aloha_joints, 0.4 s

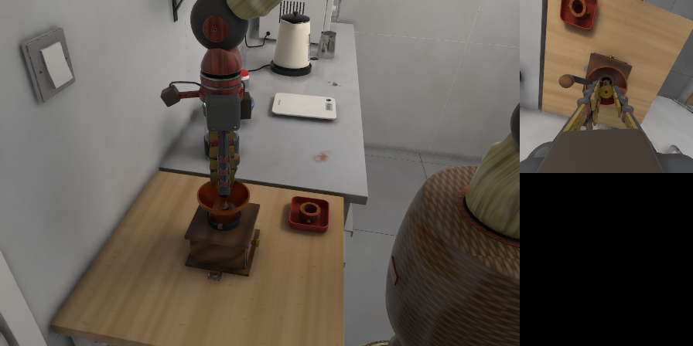R joints -2 9 28 96 0 48 167, 567 21 184, -1 0 -100, -25 97 0, 26. Torso joints 258. Camera 465 588 608, 5 -81 -58, -99 -9 4
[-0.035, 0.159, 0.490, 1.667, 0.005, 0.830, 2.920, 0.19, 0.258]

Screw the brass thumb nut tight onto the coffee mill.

[-0.036, 0.162, 0.491, 1.666, 0.003, 0.828, 2.921, 0.31, 0.258]
